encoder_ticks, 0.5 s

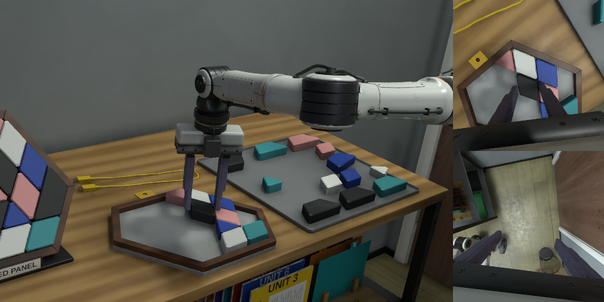R joints -40 125 36 75 118 -88 6, 484 -473 226, 0 0 -100, 0 -100 0, 128. L joints 66 101 -79 90 -85 77 -21, 302 620 46, 0 -1 -100, -19 -98 1, 51. Torso joints 328. Base. Camera -821 1101 692, 83 -39 -39, -37 -92 11
1592,3470,2457,2898,3387,1045,2120,128,2799,3192,1146,3076,1076,2927,1804,51,328,0,0,2048

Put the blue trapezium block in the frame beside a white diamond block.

1592,3471,2457,2898,3387,1045,2120,128,2808,3196,1173,3091,1073,2962,1806,53,328,0,0,2048
